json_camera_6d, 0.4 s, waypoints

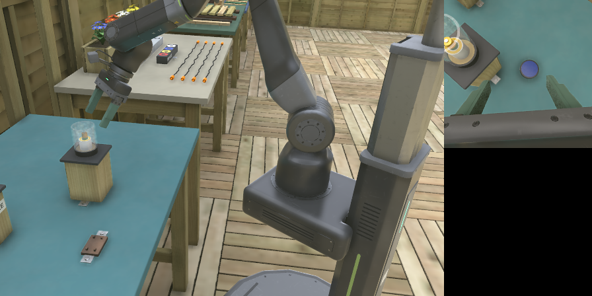R -348 -89 1087, -50 85 15, -61 -48 63, 85. Base. Camera 628, 4 -88 -48
{"arm": {"position": [-0.348, -0.089, 1.087], "rotation": [-0.612, -0.226, -0.758, -0.610, -0.476, 0.634], "gripper": 0.085}, "base": [0.000, 0.000, 0.000]}

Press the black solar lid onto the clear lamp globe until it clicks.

{"arm": {"position": [-0.390, -0.010, 1.146], "rotation": [-0.494, -0.641, -0.588, -0.358, -0.466, 0.809], "gripper": 0.085}, "base": [0.000, 0.000, 0.000]}
